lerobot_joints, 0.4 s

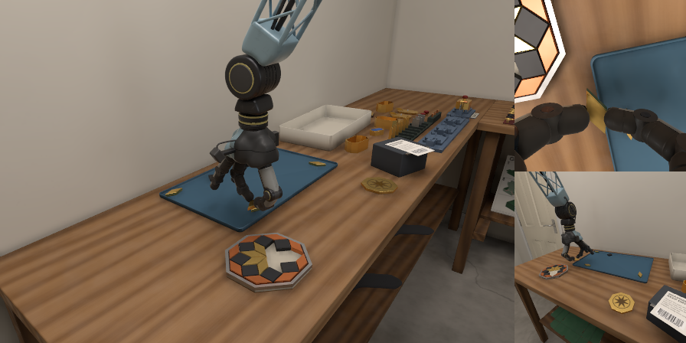R joints -18 50 -18 101 25 30 20, 738 47 60, 3 -2 -100, 82 -58 4, 13, tips 0 -22 158, 30 113 166, 0 14 161, -30 113 166. Torso joints 577. Camera 515 715 445, 28 -87 -41, -96 -30 -2
{"j1.pos": -17.8, "j2.pos": 50.3, "j3.pos": -17.8, "j4.pos": 101.4, "j5.pos": 24.7, "j6.pos": 30.4, "j7.pos": 20.2, "grip.pos": 8, "thumb_x.pos": 0.0, "thumb_y.pos": -22.3, "thumb_z.pos": 158.4, "index_x.pos": 30.3, "index_y.pos": 113.5, "index_z.pos": 165.9, "middle_x.pos": 0.0, "middle_y.pos": 13.8, "middle_z.pos": 160.5, "ring_x.pos": -30.3, "ring_y.pos": 113.4, "ring_z.pos": 166.0, "t1.pos": 577.1}

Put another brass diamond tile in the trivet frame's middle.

{"j1.pos": -22.7, "j2.pos": 48.5, "j3.pos": -14.6, "j4.pos": 107.1, "j5.pos": 22.3, "j6.pos": 25.6, "j7.pos": 17.1, "grip.pos": 0, "thumb_x.pos": 0.0, "thumb_y.pos": -19.7, "thumb_z.pos": 157.3, "index_x.pos": 30.3, "index_y.pos": 113.3, "index_z.pos": 166.1, "middle_x.pos": 0.0, "middle_y.pos": 9.6, "middle_z.pos": 158.6, "ring_x.pos": -30.3, "ring_y.pos": 113.3, "ring_z.pos": 166.1, "t1.pos": 577.0}
